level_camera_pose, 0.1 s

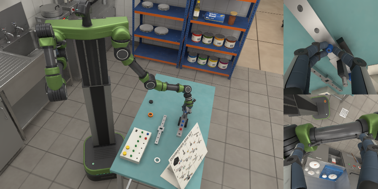R -504 792 1165, 0 100 0, 17 0 -98, 126, tips 0 -75 146, 12 74 147, -12 74 147. L 450 1507 1413, -4 100 0, 50 2 -86, 8, tips 0 12 144, 12 -14 147, -12 -13 146. Base. Camera 2451, 2 68 74, 100 -3 0
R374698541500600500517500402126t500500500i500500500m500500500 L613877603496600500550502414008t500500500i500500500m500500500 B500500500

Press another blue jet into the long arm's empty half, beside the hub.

L613876603497600503550504414000t500484493i500515494m500515494
